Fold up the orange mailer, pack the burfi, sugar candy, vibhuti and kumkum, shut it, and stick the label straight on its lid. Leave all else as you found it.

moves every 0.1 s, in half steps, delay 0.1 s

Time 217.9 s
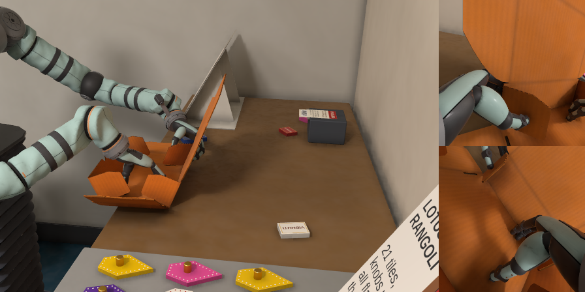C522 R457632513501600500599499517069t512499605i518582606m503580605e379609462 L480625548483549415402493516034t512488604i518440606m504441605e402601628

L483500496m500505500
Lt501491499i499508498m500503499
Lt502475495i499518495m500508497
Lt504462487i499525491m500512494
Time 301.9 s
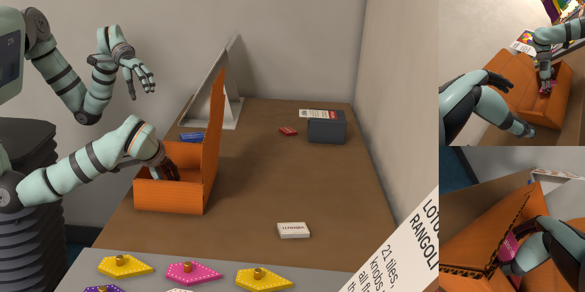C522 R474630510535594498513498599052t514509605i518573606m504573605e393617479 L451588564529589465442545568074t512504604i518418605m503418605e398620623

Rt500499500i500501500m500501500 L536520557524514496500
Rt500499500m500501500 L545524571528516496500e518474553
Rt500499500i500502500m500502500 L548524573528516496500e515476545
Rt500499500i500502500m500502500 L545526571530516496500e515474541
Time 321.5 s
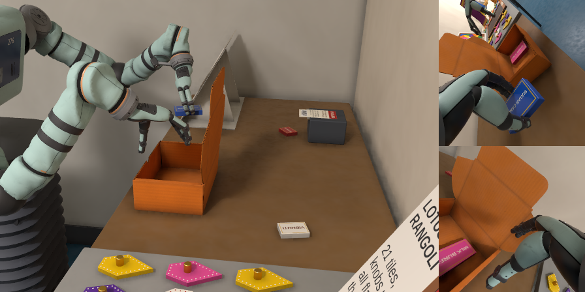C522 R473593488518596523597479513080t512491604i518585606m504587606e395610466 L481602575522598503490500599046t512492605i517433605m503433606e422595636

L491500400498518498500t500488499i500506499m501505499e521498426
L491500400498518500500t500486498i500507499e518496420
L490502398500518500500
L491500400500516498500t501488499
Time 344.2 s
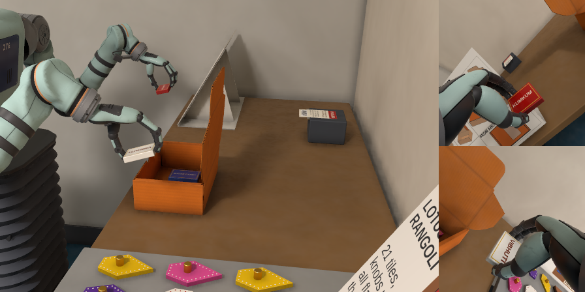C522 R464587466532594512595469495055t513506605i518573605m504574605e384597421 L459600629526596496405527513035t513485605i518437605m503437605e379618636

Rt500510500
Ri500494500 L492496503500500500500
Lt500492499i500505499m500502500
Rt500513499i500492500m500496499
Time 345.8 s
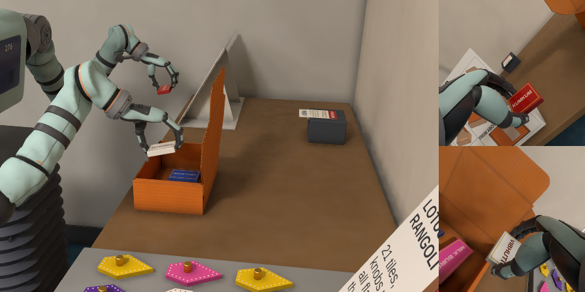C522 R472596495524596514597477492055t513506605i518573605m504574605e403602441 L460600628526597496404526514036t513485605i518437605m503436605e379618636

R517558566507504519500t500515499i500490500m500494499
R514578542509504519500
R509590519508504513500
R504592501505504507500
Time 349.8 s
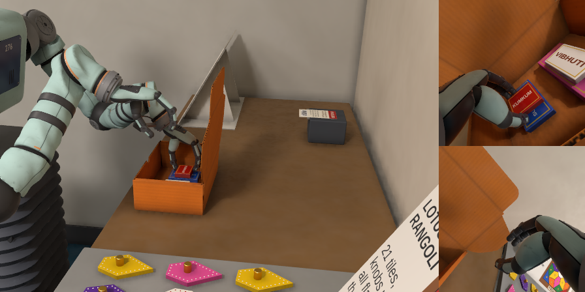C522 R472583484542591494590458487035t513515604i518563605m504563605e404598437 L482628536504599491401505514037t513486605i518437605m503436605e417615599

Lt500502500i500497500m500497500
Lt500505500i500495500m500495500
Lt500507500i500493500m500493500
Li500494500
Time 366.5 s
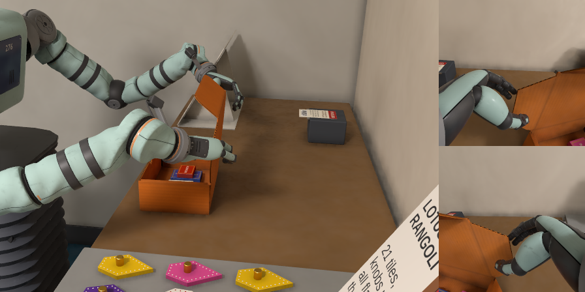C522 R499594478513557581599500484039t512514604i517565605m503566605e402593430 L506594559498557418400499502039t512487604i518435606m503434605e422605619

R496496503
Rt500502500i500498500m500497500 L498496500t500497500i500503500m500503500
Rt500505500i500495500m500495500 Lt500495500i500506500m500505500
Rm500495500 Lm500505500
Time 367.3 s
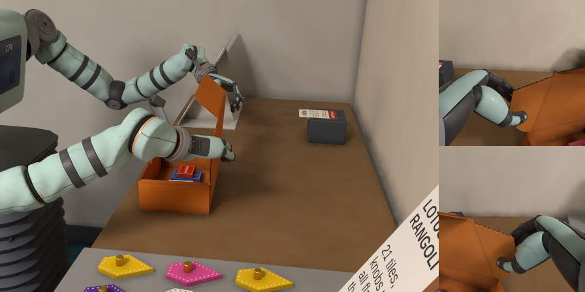C522 R499594479513557581599500484027t513519604i517559605m503558605e402593430 L506594558499557418400500501026t512481604i518443606m503441605e423605618

Rt500503500i500495500m500495500 Lt500496500i500506500m500505500
Rt500503500i500495500m500495500 Li500506500m500505500
Rt500504500i500495500m500495500 Lt500496500i500506500m500505500
Rt500504500i500495500m500495500 Lt500496500i500507500m500505500
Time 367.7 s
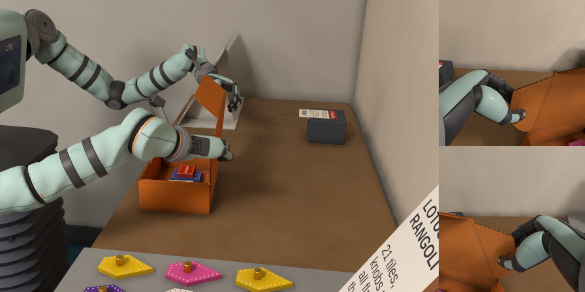C522 R499594479513557581599500484017t513522604i517553605m503552605e402593430 L506594558499557418400500501016t512477604i518450606m503448605e423605618

Rt500504500i500495500m500495500 Lt500496500i500507499m500505500
Rt500504500i500495500m500495500 Lt500496500i500505499m500505500
Rt500504500i500495500m500495500 Lt500496500m500505500
Rt500504500i500495500m500495500 Lt500495500m500505500
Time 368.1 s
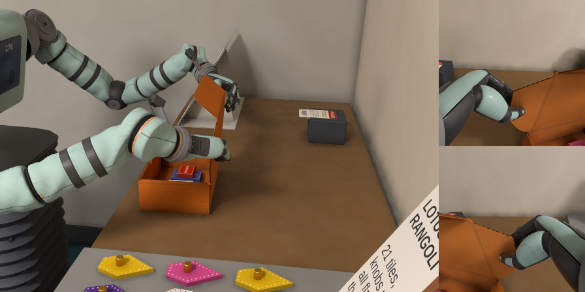C522 R499594479513557581599500484007t513527604i517547606m503546605e402593430 L506594558499557418400500501004t513473604i518457605m503454605e423605618

Rt500504501m500497500 Lt500498500m500501500
Rt500503500 Lt501495498i499505498m500501499
Rt500505498i500495498m501498498 Lt501489496i499509496m500503497
Rt501511495i499492496m501495497 Lt502485494i499512495m500504497
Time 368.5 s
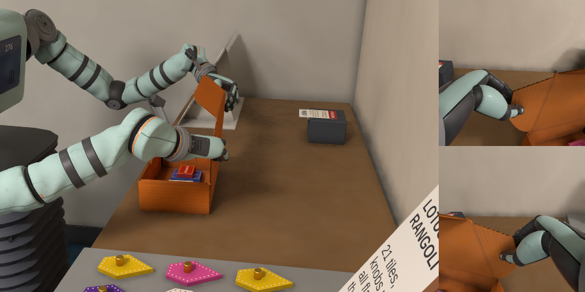C522 R499594479513557581599500484001t513529605i517543606m503543606e402593430 L506594558499557418400500501001t513470605i518458605m503457605e423605618

Rt502515493i499490495m501494496
Rm500495497
Rm500495498 Lt500485495m501503499
Rt501515495
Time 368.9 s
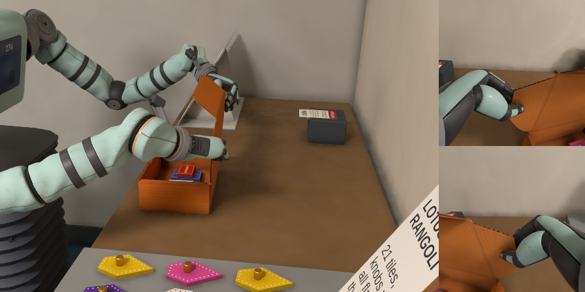C522 R499594479513557581599500484000t513531603i517541605m504542605e402593430 L506594558499557418400499501000t514470604i522460605m503458604e423605618

Lt500485494i494510495
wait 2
R486496502500514500500 L486496500500486498500
R476496505500528500500 L474496500500472500500
R471494508500534500500 L469496498500468500500e472532484
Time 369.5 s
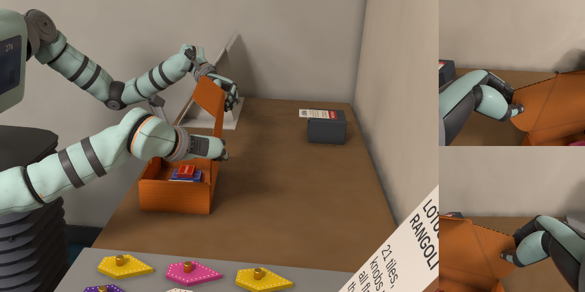C522 R499594479517557580598500480000t513531604i517541605m504542605e400594430 L506594558502557418400500497000t514470604i521460605m504458604e421606619

R471496510500534500500t502514494m500493496 L471496494500466500500
R474498514500532500500 L470496490500466500500
R474498518500530500500 L470498488500470498500t503486495i495511495m500505497
R473498524500528500500 L469498482500474498500
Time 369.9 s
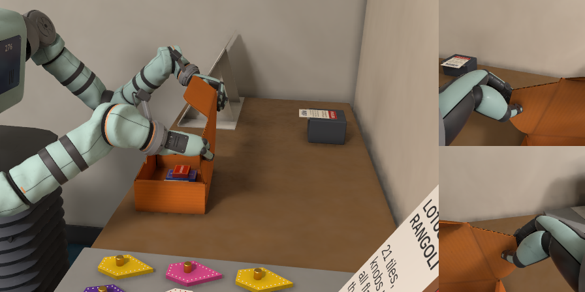C522 R493594480536558573590500456000t511532603i517541605m503543606e395599429 L500594558523558422404500472000t512469603i521460605m504456605e415613615

R472498528500524500500t505513496 L466498476498476500500
R472500534502524500500 L468500472498476500500t506488496i496514494m500507497
R477502536502524500500 L472502470500476500500
R481504535500520500500i499488496m501495498 L475504467500480500500i497514494m500504499
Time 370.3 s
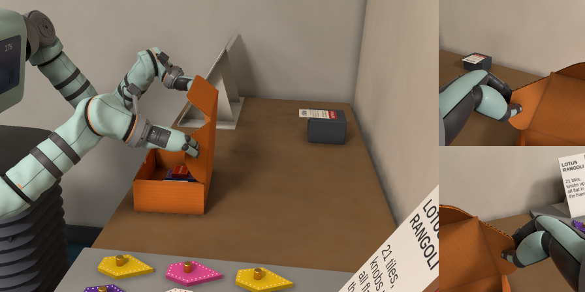C522 R488594484551557564579500438000t513531604i517543605m503541605e393606435 L494594556538557427412500453000t512468603i519457606m504458604e410619607

R485504534500516500500 L479506467500484500500e492508471
R489506538t500514495m501495498 L483506466t503484494m500499500e503500494
R492506542500500502500 L487508467500498502500e505498495
R497506535 L495508477t501483494i500513495m500501500
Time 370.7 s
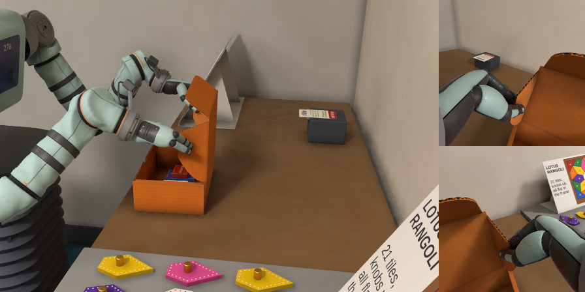C522 R485594489560557557570499428001t517530604i516545606m504543606e393611443 L490594550548557433418501442001t515471604i516457606m504459604e407621601

hold
L500506488t497483494m500503499
hold
hold
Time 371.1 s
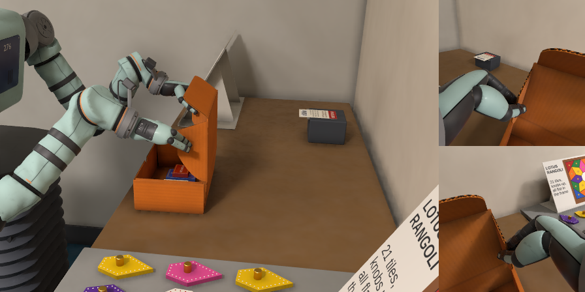C522 R484594492560557556569498427005t517527605i515546606m504545607e394612446 L489594549549557434419501441003t517472605i514455606m503457605e408621600

Rt498514496i501488496m500494497 Lt497487496i503512496m501502499
Rt499505499i501496499m500498499 Lt499495499i501504499m500501500
Rt500499500i500501500m500501500 Lt500501500i499500500m500499500
Ri499501500 Li498499500
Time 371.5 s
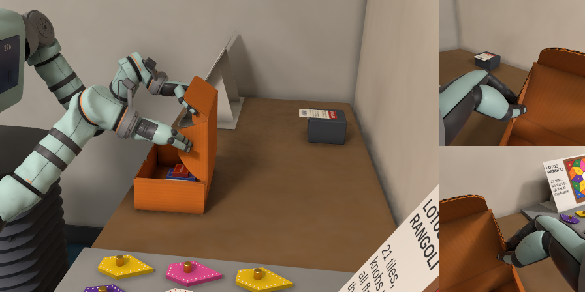C522 R484594492560557556569499428008t517525605i516548607m504545607e394612446 L489595548549557434419501441005t517474605i515454606m503457605e408621600

Rt499500499i499501500m500502500 Lt499501500i499499500m500498500
Rt499500499i499503500m500503500 Lt499501499i499499500m500497500
Rt498497499i499507499m500507499 Lt498504499i499493499m500491500
Rt496492499i501516497m500514499 Lt496510499i501485499m500489500
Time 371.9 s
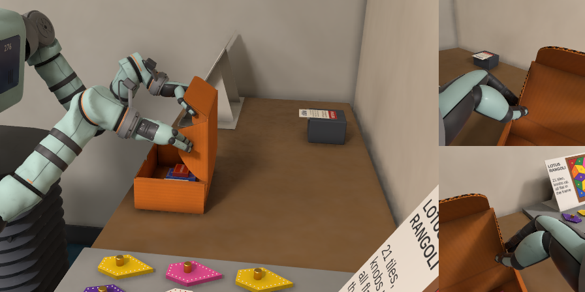C522 R484594493559557557570499429013t518522605i515549607m504547606e394612446 L489595548548557433418500442010t517477605i513452607m503455604e408621600

Rt495486499i502520496m500517500 Lt496514500i502481496m500486501
Rt497491500i503519495m500512500 Lt497508500i505480495m500487501
R496498501500500500500t499497500i503512496 Lt499502500i504485495
Rt500503500i503504499m500501499 Lt499498500i504497500m500495500
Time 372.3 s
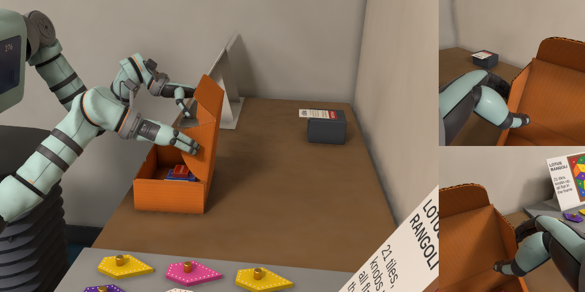C522 R484595493558557558571500429044t513511604i517570602m504564606e394612446 L489595547547557433418500443040t513488605i516431602m503438605e408621600

Ri501495503 Li501505503m501497500
Ri500492504 Li500508504
R494496497t499500500i499494502m499500499 L495496505t500501500i499505502m501498500
R469492478i499496501 L474492532t500501500i499504501m500500499
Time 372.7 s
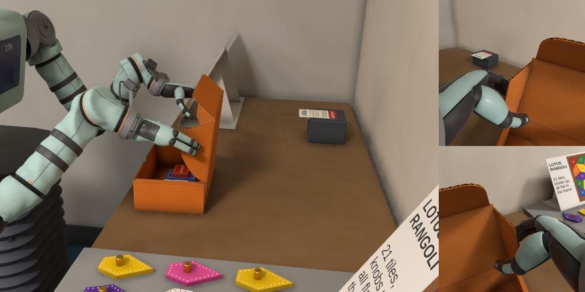C522 R484595493558557558570500429040t513514604i518568605m504565605e394612446 L489595548547557433418500443040t513486605i518432605m504434605e408621600

R446490457500496500500t500499500m500501500 L455490557500504500500m499500500
R446490457498486500500t500499500i500498501 L455488557502516500500t500501500
R457490466496474503500t500498500i500500501m500502500 L468490545504528501500t500502500i500499500e488490574
R466492470497468505500i500501500m500501500 L475494538505534503500
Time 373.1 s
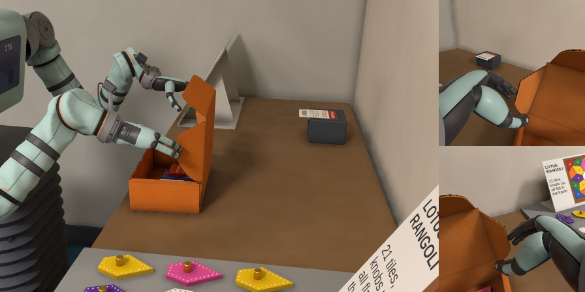C522 R474594485554558561575499434040t513513604i518566606m503566605e386612438 L481594558541558430414500450040t512487605i517435605m503433605e402623607

R470492470496468503500t500498500m500502500 L477494538504534501500i500498500m500499500
R470492470496466503500i500501499 L477492538504534501500
R468490472496468503500 L476490534504532501500
R479492483498482502500i500501500 L485494522502520502500
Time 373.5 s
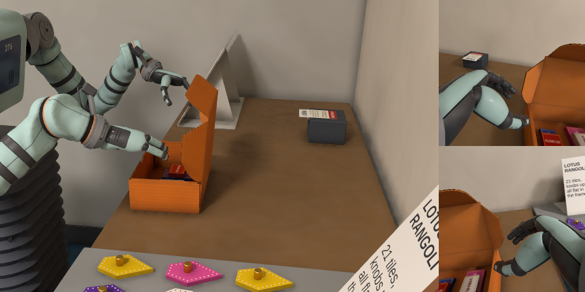C522 R467593479536561570589500455043t513511604i518567605m503568605e377604424 L475593565522561424404500473043t512489605i517433605m503433605e400618624

L495496509
hold
hold
R535500491497484496500 L536498501501514496500t500501500i500499500
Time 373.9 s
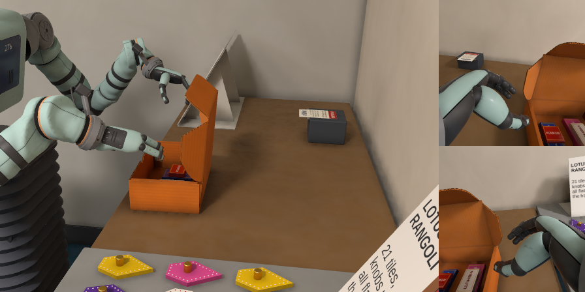C522 R465592478532562572591500459044t513511604i518568605m503568605e375601420 L474593567517562423402500479043t512489605i517433605m503433605e399616629

R572500482495470493500 L575498504503528492500m500499500
R592500481495468491500 L591500500503532492500e563470489
R593498489497468490500 L590500494503532492500i500499500e567470477
R585496504495468491500 L580496481503532490500
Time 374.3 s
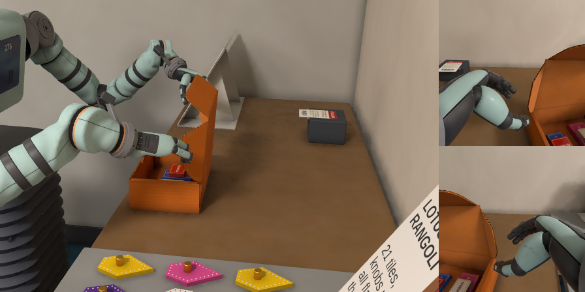C522 R481593475519563575598495479044t513511604i518568605m503568605e383596420 L490593566504563422400505499044t512489605i517432605m503432605e408611628

R571494520495468491500 L566494467503532490500
R543494532495470493500 L535494461503530492500
R514494541495472495500 L506494459503528495500
R500494544495472497500 L492496459503526495500
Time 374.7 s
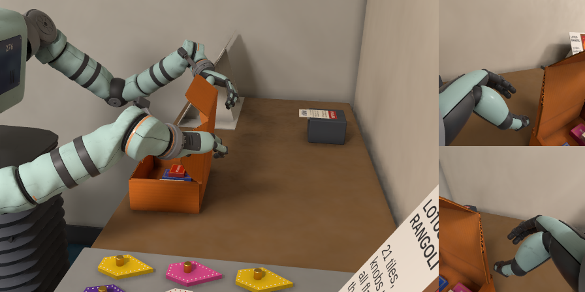C522 R493593480504565576599489504044t513511604i518568605m503568605e399592427 L501593559489564424403510523045t512489605i517432605m503432605e422604622

R498494545496472499500 L490496457503526495500i500501500
R500494542494472499500 L492494459506528497500
R500496542494472497500t501501500 L493494461506528497500t501499500
R498496541493474495500i500499500m500499500 L491496463505526495500m500501500
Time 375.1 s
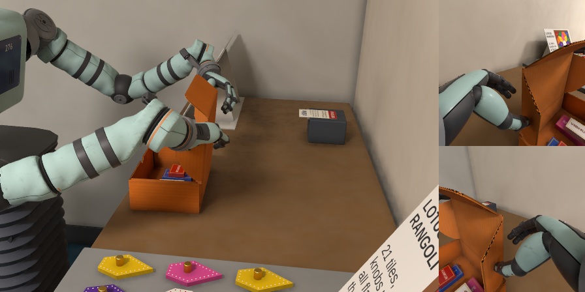C522 R493593489489568573596488526045t512510604i518568605m503568605e407589433 L499593550475568431411511544045t512490604i517432605m503432605e428600617

R497494535493476495500 L489496467507524493500
R495494523495486497500 L493496481503516495500t502498500
L497496492
R496498503500500500500
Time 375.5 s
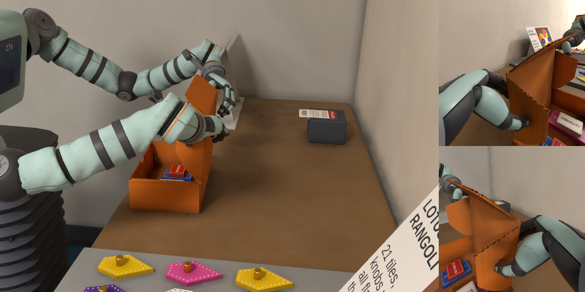C522 R493592495481571568591487540044t511511604i518567605m503567605e412587438 L498593545467570437419512557045t512490604i517432605m503432605e432596613

R498498500t503502501 Lt502497500
Lt503497500
R496498501500502498500 L494498499499498496500t502497500i500501500m500501500
R482502502504502485500t502502500 L482502500494494487500t501494500i500503500m500502500e475534495
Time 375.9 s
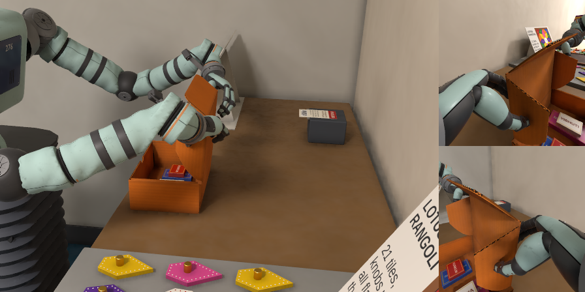C522 R493592495480571568591487540043t512511605i518567605m503567605e413587438 L498593545467571437419513557044t512490604i517432605m503433605e433596613

R468506504506500473500 L468506502487492476500t501488499i500508499m501504499
R464508505508498469500 L462508503484496470500t501499500i501500500m501500500
R466512503510496468500e457560512 L464512503483502468500t501501500i500498500m500499500
R468516502511494466500 L468516502483506468500t501503500i500498500
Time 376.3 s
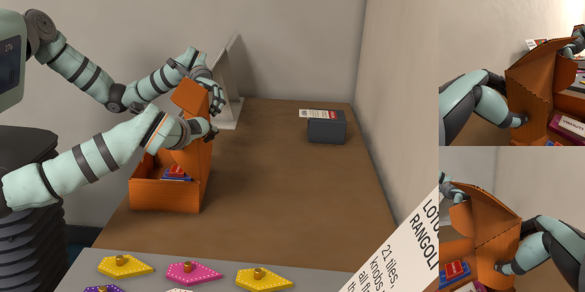C522 R487594495493570571586468540042t513512605i518567605m503567605e406595436 L492594545483569430421533552038t512486604i518435605m504435605e424606613

R470516502510494468500 L470516502486508472500
R482508500505496481500i500499500 L480510503492504483500
R492502501 L492504501i500501500
Li500502500
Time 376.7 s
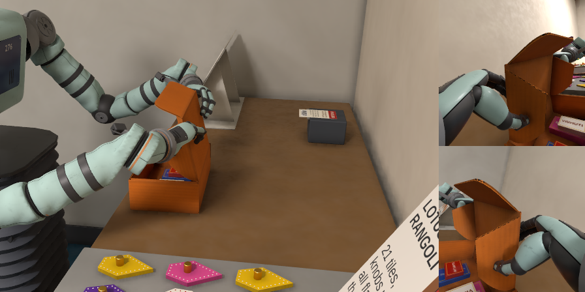C522 R483597496503567574577451541043t513512605i518568605m503567605e398605439 L488597546491565425430550551042t512488604i518432605m503434605e415614611

Ri500498500
R496500501502500498500 L496500499497502496500i500503500
R486508502506496485500 L486508500492504485500
R476516503508492473500t499502500i500497500 L476516503486508474500t501499500
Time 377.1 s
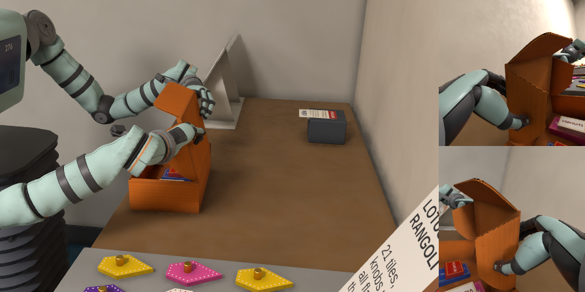C522 R483597496504566575576449541043t513512605i518568605m503567605e398605439 L487597546492564424432552551042t513489604i518433605m503434605e415615611

R472520504510488468500t499502499 L472520504486512470500
R474522504510486468500 L474522504486514470500t501498501
R478524503510484468500 L478524503484516472500i501503500
R480524503510484468500 L482526500486518472500t500499500i500502500
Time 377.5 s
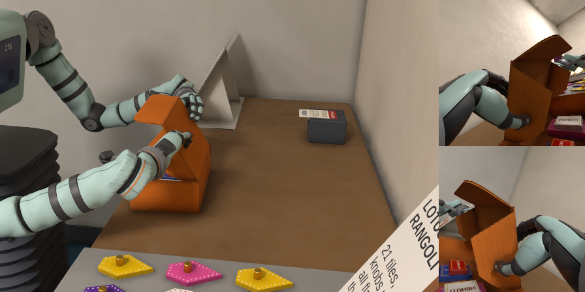C522 R477602496511559580558431543042t513512604i518567606m503567605e392613445 L482602546498557418450571550042t513488605i518433605m503434605e407620607

R484526502508482469500i500498500 L484526500488518471500t500495499i500504500m500502500
R486524502506482471500t500501501 L486524500488518473500t500493499i499505500
R492514501504488483500 L492514501492512483500m500503499
L496504501t499494499i500506499
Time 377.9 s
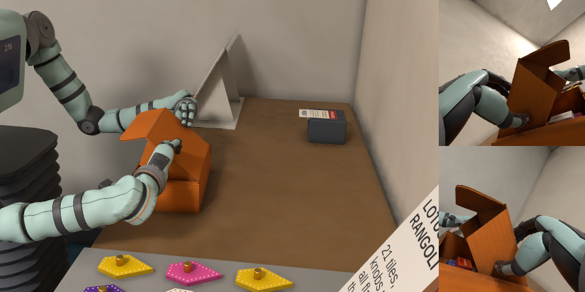C522 R474607496513551585536418544042t513512604i518567606m503567605e391616450 L479607547498549413472583548038t514486604i518434606m503435605e406621604

Ri500498499m500499500 Li500505499m500502500
Rt499501500 Lt499497500
Lt500499500i500503500m500500501
R498496500i500498500 Li500502500
R499490494 Lt500499500m500499500
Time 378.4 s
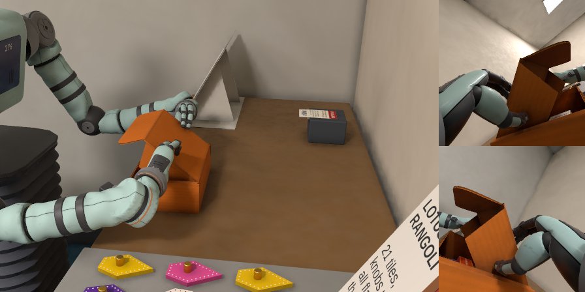C522 R474607496512552585535418545041t513512605i518566605m503566605e392616451 L479607547498549413473584547036t513485604i518434605m503437605e406621604

R500480486500502500500t499502500 Lt500500501
R489464481497506506500i500500501
R479454479492510515500t500502500i500502501m500501501 Lt500501500
R477458483487516522500t501499499i500502500
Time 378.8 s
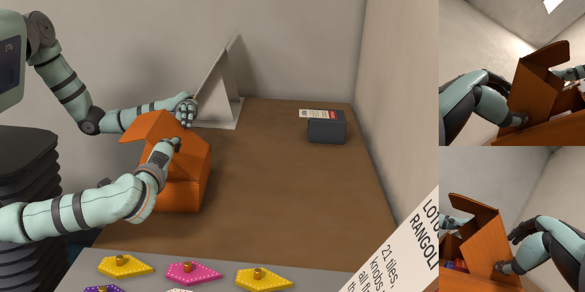C522 R474603494513553584538419545040t512513605i518565605m503566605e391615448 L479607547497549413473584547037t513485605i518434605m503436605e406621604

R480464489485518526500t501497500i500503500m500502500 Li500502500
R483468490486520528500
R483468494486520528500t500497500i500502500m500502500
R482468499486520528500i500502500
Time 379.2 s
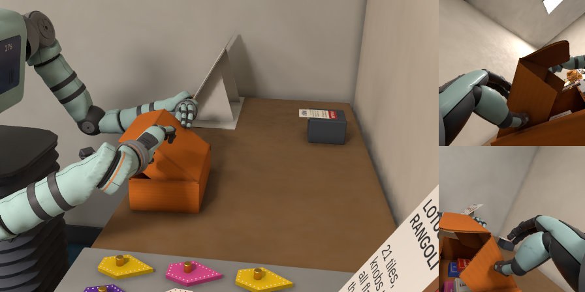C522 R470596490512564576559434547044t513511605i518568606m503568605e386611437 L479607547498549413473584547038t513485604i517433606m503436605e406621604

R480468505484518528500t500498500i500502500m500502500e504460457
R481470511484518528500t500498500i500502500m500502500
R482472517486520528500t500498500i500502500m500502500
R483476523486520528500t500498500i500502500m500502500
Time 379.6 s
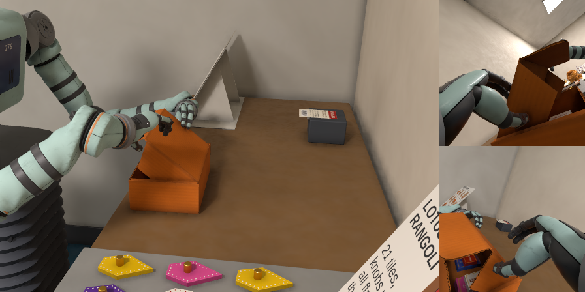C522 R466590491508575566578454543048t513509604i518570606m503570605e386602426 L479607547498549413473584547038t513486604i517433606m503436605e406621604

R486482528484520528500t500497500i500502500m500502500
R488484530484520530500i500502500m500503500
R490486532486518530500t500497500i500502500
R494490533486518528500i500503500m500502500
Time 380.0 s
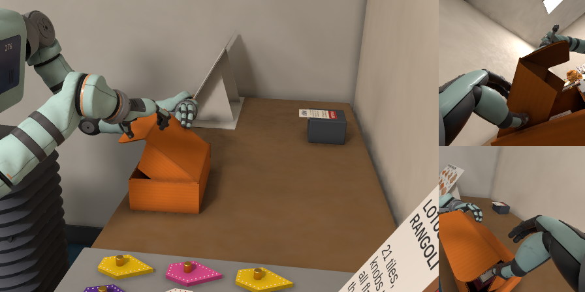C522 R463587496499583555591478534053t512506604i518572606m503573605e393590421 L479607547498549413473584547038t513486604i517433606m503436605e406621604

R497494535484520528500t500497500i500503500m500502500
R501498534484520528500m500502500
R505502536486520528500t500497500i500502500m500503500e557460532
R508508543487518524500
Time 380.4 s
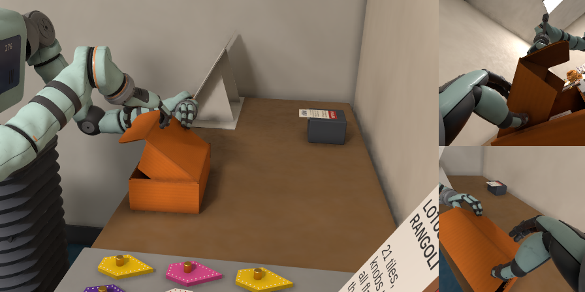C522 R462587503488588546598502521059t512503605i518576606m503575605e404578423 L479607547498549413473584547038t513486604i517433606m503436605e406621604

R511512549488512518500t500499500m500501500
R505516536493506509500
R497518519498502500500i500501500
R491520509501500496500i500500499
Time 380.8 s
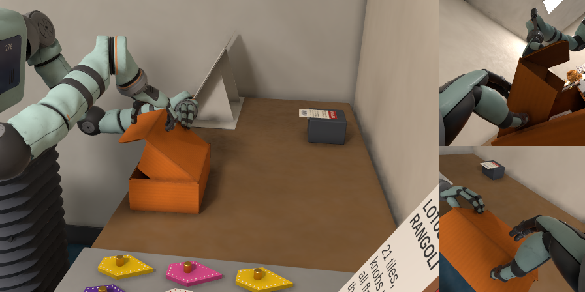C522 R464590512479589540598518511062t512502605i518577606m503577605e414573431 L479608547497549413473584547038t513486604i518433606m503436605e406621604

R491522507501500492500t500501500i500499500m500499500
R491520505501500480500t500504500
R490516503502498469500t501512500i500494501m500496500 L498494502
R490514501503498463500t501508500i500497500m500497500 L501476524
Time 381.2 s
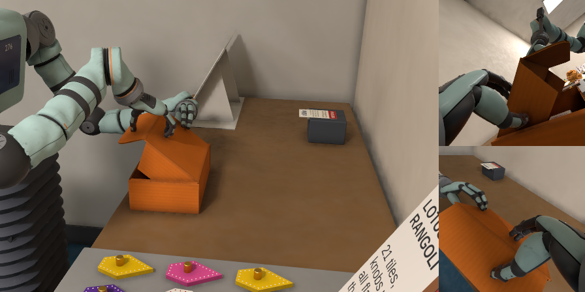C522 R463595514487590541599510511061t512502604i518576606m503577605e412579432 L479608547497549413473584548038t513486604i518434606m503436605e406621604

R492516501503498463500 L500454546t500499500m500498500e512490527
R494516501505496463500 L483436553t500501500i500499500
R494516501507494463500t500506500i500496500m500495500 L468430547t500501500
R496516499507494463500 L476454528
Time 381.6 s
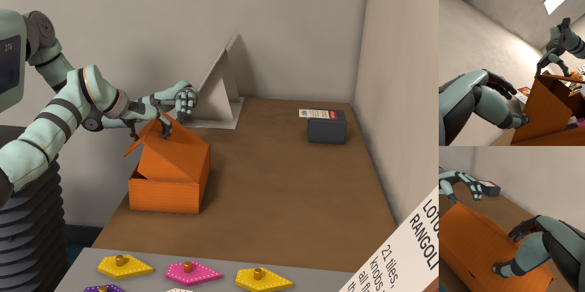C522 R462598514511590543598482513052t514508605i518573606m503574605e404590430 L478599555498549413473584548038t513486604i517435605m503435605e406620610

R498516498507494465500t499506500i500496500m500495500 L491482509
R497518496509492464500t499506500i500497500
R497518496509490466500t499506499i500497499m500496499 L500498498
R498512498505494479500t499506499i500496499m500495499
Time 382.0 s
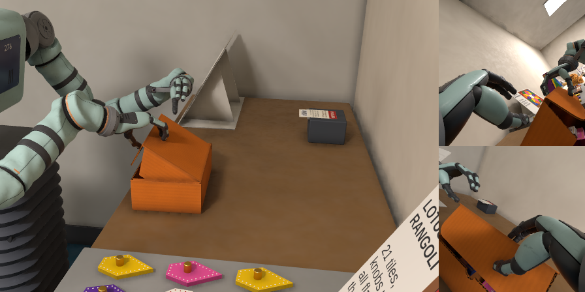C522 R462602514531581549589456516045t514512605i518569606m503570606e391601428 L475593559498549413473584547040t513487604i518434605m503434605e406619613

hold
Rt498506500i500496500m500495500
hold
R500500500500498498500t499505500i500498500m500497500
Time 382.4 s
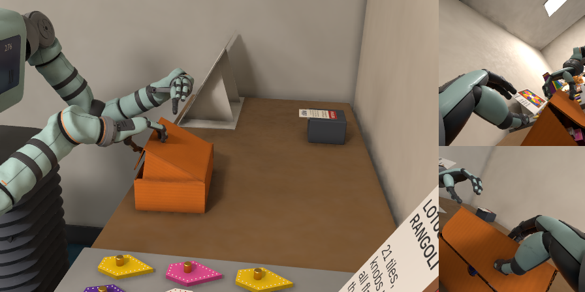C522 R462603514537577552584448517042t514513604i518567605m503569605e387603428 L475593558498549413473584547040t513487604i518434605m503434605e406619613

R500500500503496494500t500502500i500499500m500499500
R502500498505496489500t500501500i500501500m500500499
R502500498504494487500
R502502500504494487500t498500500i500499500m500497500
